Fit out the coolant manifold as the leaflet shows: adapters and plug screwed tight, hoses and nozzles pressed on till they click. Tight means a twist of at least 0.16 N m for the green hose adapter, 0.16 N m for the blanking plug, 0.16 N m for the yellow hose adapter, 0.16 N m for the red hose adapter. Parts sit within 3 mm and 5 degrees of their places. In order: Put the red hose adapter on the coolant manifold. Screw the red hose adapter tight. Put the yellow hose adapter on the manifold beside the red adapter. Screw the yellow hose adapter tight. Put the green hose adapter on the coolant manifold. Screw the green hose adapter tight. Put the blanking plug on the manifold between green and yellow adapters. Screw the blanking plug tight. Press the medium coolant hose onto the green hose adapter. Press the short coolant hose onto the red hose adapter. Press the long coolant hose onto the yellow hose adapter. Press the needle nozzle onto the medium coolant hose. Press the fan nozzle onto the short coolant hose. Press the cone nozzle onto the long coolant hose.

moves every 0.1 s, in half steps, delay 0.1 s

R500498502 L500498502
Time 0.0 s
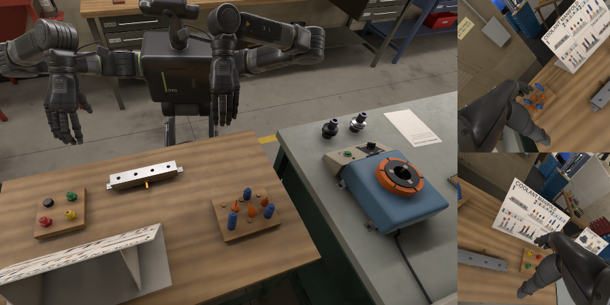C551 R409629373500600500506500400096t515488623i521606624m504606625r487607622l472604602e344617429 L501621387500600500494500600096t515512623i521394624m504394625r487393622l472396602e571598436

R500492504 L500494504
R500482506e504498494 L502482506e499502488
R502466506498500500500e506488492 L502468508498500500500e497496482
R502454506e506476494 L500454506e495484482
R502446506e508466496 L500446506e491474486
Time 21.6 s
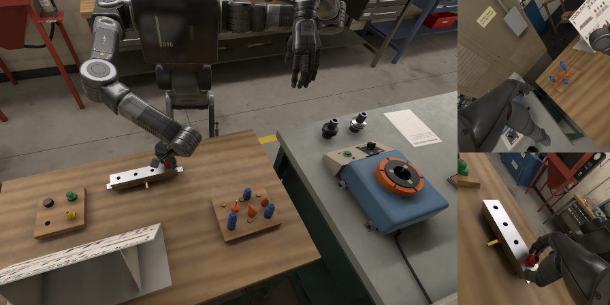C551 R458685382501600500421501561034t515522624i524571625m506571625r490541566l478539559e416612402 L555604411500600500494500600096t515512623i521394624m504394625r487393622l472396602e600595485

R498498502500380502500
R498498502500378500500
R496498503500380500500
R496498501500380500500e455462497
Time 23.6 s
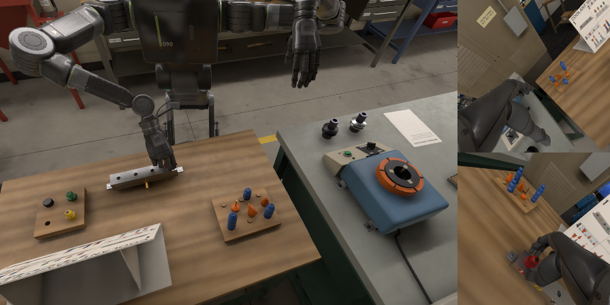C551 R458684382500600500551500414034t515522624i524571625m506571625r490541566l479539559e376596407 L555604411500600500494500600096t515512623i521394624m504394625r487393622l472396602e600595485

R496502501
hold
hold
Rt500503500i500497500m500498501
R496496503t500505500i500495500m500493501
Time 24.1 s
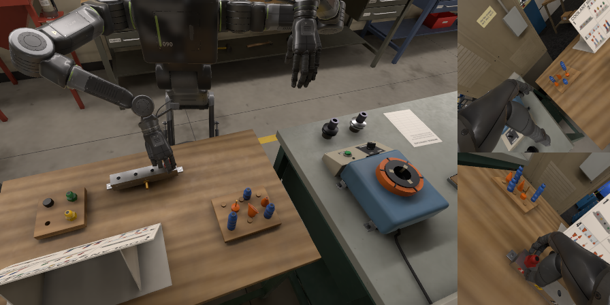C551 R457685382500600500551500414034t515522624i524571625m506571625r490541566l479539559e376597407 L555604411500600500494500600096t515512623i521394624m504394625r487393622l472396602e600595485

R496496503502502500500t500505500i500495500m500496500
Rt500505500i500495500m500494500
R498498500500506500500t500504500i500499500m500496500
R498498500500512500500t500501500i500499500m500499500
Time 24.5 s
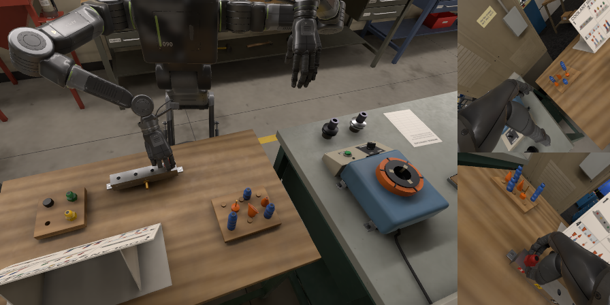C551 R457685383500600500550500413024t515527625i524567626m506566626r490541566l479539559e376596407 L555604411500600500494500600096t515512623i521394624m504394625r487393622l472396602e600595485

R498500502500526500500t501515496i499492498m500494497r500500499l500500499
R498500502500544500500t503527490i498485496m500488494r500500497l500500497
R500500502500574500500t502522492i498488496m500489495
R500498502500598500500t503522492i498487496m499489495r500500497
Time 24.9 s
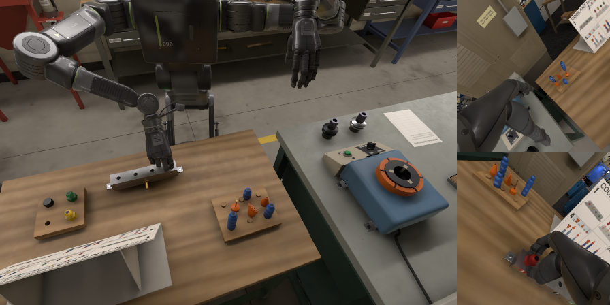C551 R457685383500600500529500404020t515530624i525565626m507565625r490541564l479539558e378599406 L555604411500600500494500600096t515512623i521394624m504394625r487393622l472396602e600595485

R500498502500612500500m499488496r500500497l501501498
R500498500500616500500t503524492i497487496m499488495l501501498
R500498500500618502500t504526491i497486496m500487495r500500497l501501498
R500498500500618502500t504525491m500488495r500500497l500500498
